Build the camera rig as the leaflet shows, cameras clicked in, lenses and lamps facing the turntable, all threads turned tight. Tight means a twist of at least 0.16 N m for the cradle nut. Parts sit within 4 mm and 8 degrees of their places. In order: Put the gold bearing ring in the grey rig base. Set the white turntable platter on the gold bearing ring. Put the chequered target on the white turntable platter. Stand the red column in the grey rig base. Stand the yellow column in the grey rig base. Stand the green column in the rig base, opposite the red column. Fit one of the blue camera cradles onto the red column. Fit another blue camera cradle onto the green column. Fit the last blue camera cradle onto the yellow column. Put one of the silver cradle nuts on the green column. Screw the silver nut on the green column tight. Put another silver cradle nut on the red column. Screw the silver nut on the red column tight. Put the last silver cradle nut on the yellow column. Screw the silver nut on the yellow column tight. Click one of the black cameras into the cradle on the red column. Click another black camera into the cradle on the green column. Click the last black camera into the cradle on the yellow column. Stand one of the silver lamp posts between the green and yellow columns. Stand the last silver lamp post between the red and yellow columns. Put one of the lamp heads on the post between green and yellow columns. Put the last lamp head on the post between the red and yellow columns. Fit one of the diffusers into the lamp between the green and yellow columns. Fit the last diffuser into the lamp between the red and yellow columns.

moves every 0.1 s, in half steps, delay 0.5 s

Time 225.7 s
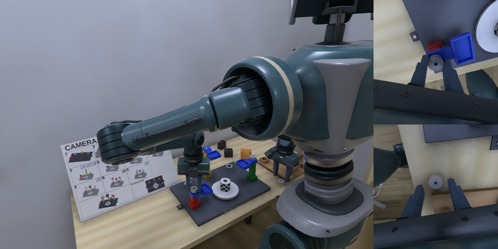C523 R594657451501600500442500582044e643564493 L498641419497600498598503482027e457559365

L503500501497620497500
L503500501497618497500e497484512
L503500501497620499500
L504500500497620499500
L504500498497620497500e498482516
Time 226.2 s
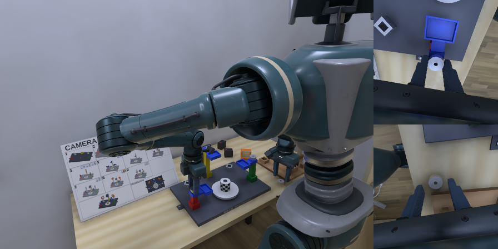C523 R594657451501600500442500582044e643564493 L498641419497600498531500405027e456555368

L502500499497618497500
L502502499495618498500
L502502499495620498500
L502502499497620497500
L502502499497612497500e498478516
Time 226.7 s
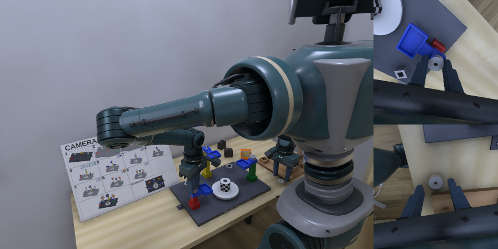C523 R594657451501600500442500582044e643564493 L498641419496600499431497428027e455551371

L500502500497572499500
hold
L500500500500504500500
hold
L500500500500492500510
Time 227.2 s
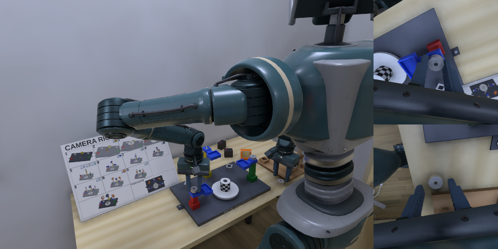C523 R594657451501600500442500582044e643564493 L498641419497600499403497526027e455547375

L500500500500454500508
L500500500503412501500
L499500498503388503500
L500500500503386503500
L501500502504386500500
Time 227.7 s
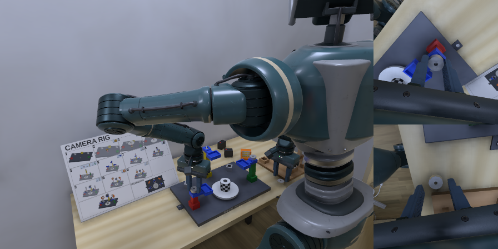C523 R594657451501600500442500582044e643564493 L498641419497600499410498544032e455545377

L498500501504386500500e502514486
L498500501503386503500
L500500500503386503500
L502500499503386501500
L500500500503384501500e501510493
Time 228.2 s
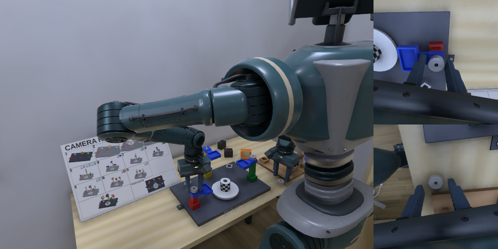C523 R594657451501600500442500582044e643564493 L499641419497600498406496465035e455549373

L500500500503384503500
L500500500503386503500
L500500500504386500500
L500500500504386500500
L500500500503386501500e504512494
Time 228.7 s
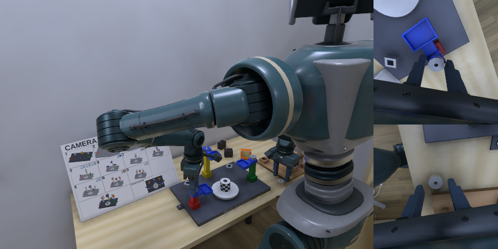C523 R594657451501600500442500582044e643564493 L498641419497600499482498402035e455553370

L500500500503386503500
L500500500503386503500
L500500500503386501500
L500500500504386500500e503508492
L500500500504386500500
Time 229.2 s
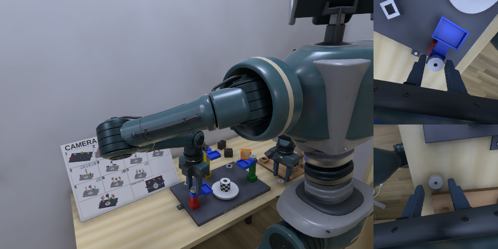C523 R594657451501600500442500582044e643564493 L498641419497600499576502435035e456556367

L500500500503384501500
L500500500503384501500
L500500500503386503500e504512494
L500500500503394503500
L501500502503432501500
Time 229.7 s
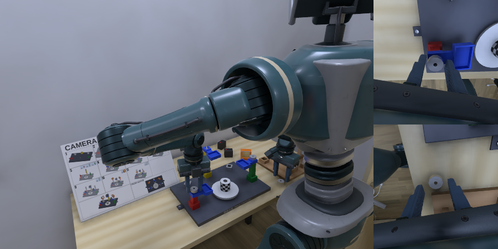C523 R594657451501600500442500582044e643564493 L498641419497600499595503531035e457559365

hold
L500500500500496500500
hold
L500500500500508500487
L500500500499550498500
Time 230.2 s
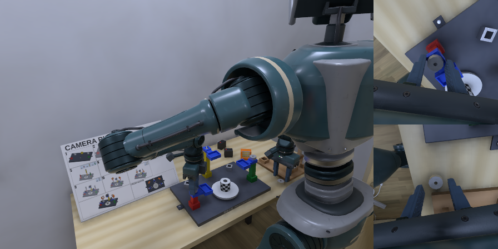C523 R594657451501600500442500582044e643564493 L498641419496600499526502597035e458563363

L500500500497596499500e495486509
L500500500497620499500
L500500500497624499500
L500500500495624498494
L501500502496624500500e496486515
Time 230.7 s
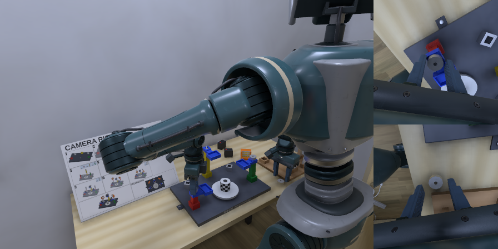C523 R594657451501600500442500582044e643564493 L498641419497600499527502596030e458563362

L501500502497624499500
L503500501497624497500
L503500501497624497500
L503500501497626499500e496482515
L503500501496624500500
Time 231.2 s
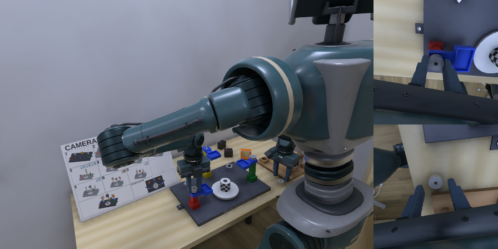C523 R594657451501600500442500582044e643564493 L498641419497600498597504523026e457560364

L503500501496626500500
L503500501497624497500
L502500499497624497500
L502500499497624497500
L502500499497624499500e498482516
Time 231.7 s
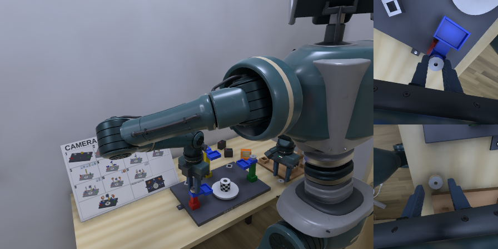C523 R594657451501600500442500582044e643564493 L498641419497600499563501422026e456556367

L502500499496626500500
L502500499496624500500
L502500499495624498500
L502500499495624498500e500482520
L502500499496626500500
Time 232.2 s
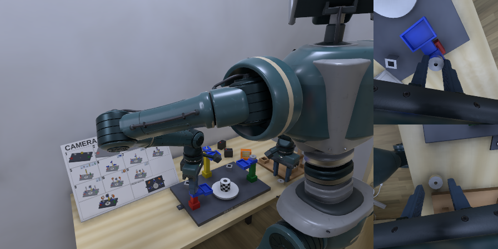C523 R594657451501600500442500582044e643564493 L498641419497600499457498410025e455553369

L502500499497616499500
L500500500497574499500
L500500500498530501500
hold
L500500500500500500500
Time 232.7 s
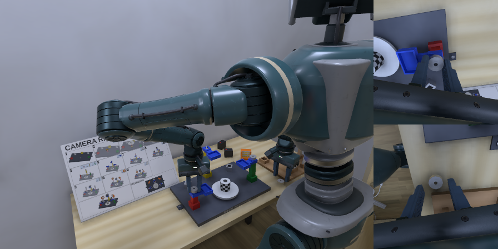C523 R594657451501600500442500582044e643564493 L498641419497600499400497499025e455548374

L500500500500492500510
L500500500502454499500
L500500500503412501500e500510491
L500500500503390501500
L501500502503386503500
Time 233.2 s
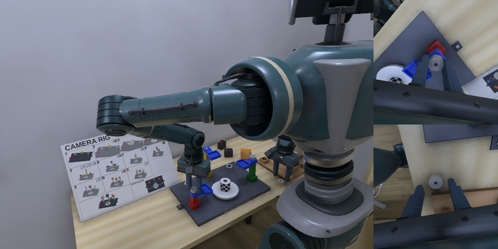C523 R594657451501600500442500582044e643564493 L498641419496600499410497542025e455546376

L500500500503384503500
L499500498503386501500
L500500500504386500500e501512487
L500500500503386503500
L500500500503386503500
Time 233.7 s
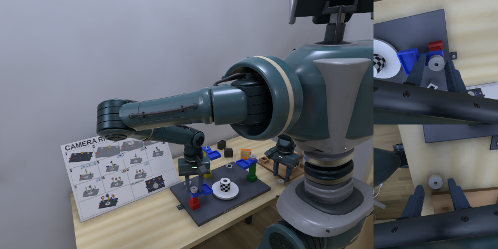C523 R594657451501600500442500582044e643564493 L498641419497600499402497481035e455547374

L500500500503386501500
L500500500504386500500
L500500500504384500500e502510490
L500500500503386501500
L500500500503386501500
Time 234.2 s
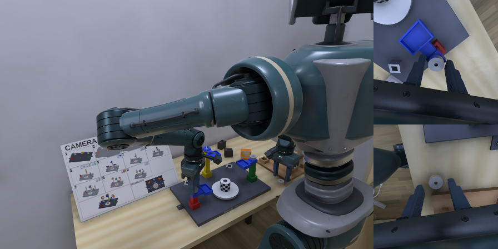C523 R594657451501600500442500582044e643564493 L498641419496600499466497406035e455552371

L500500500503386503500
L500500500503384503500
L500500500503384501500e502508495
L500500500504386500500
L500500500504386500500
